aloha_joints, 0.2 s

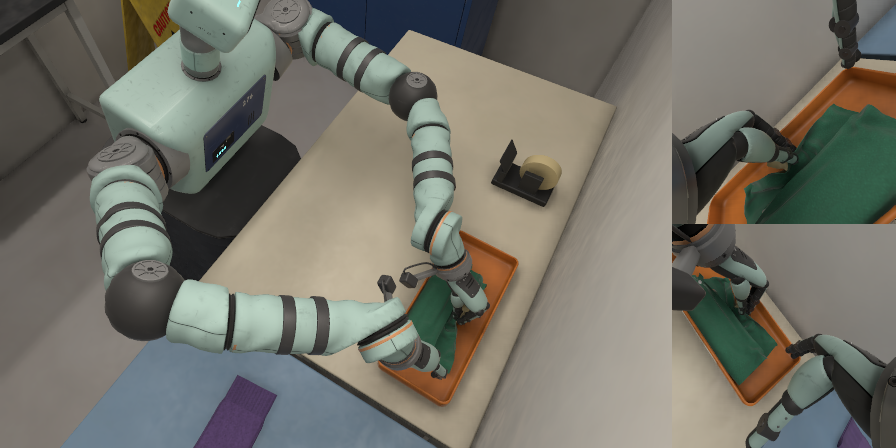R joints 122 63 -113 83 131 -58 41, 625 -205 92, -30 6 -95, 93 24 -28, 81, tips 10 -24 97, 18 94 102, 4 97 104. L joints 101 20 -75 60 78 -76 88, 674 -69 38, 0 -9 -100, -100 7 0, 0, tips 13 -34 106, 18 -45 106, 2 -38 106. Torso joints 149. Base. Camera 654 -457 883, -28 44 -85, 85 52 -1
[1.763, 0.348, -1.306, 1.050, 1.357, -1.327, 1.540, 0.00, 0.013, -0.034, 0.106, 0.018, -0.045, 0.106, 0.002, -0.038, 0.106, 2.125, 1.097, -1.969, 1.447, 2.282, -1.019, 0.709, 1.00, 0.010, -0.024, 0.097, 0.018, 0.094, 0.102, 0.004, 0.097, 0.104, 0.149, 0.000, 0.000, 0.000]

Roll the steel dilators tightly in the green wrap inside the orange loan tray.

[1.772, 0.344, -1.292, 1.040, 1.405, -1.359, 1.528, 0.00, 0.015, -0.060, 0.096, 0.016, -0.028, 0.099, 0.005, -0.031, 0.102, 2.125, 1.097, -1.969, 1.447, 2.282, -1.019, 0.709, 1.00, 0.010, -0.025, 0.096, 0.018, 0.095, 0.102, 0.003, 0.096, 0.104, 0.149, 0.000, 0.000, 0.000]
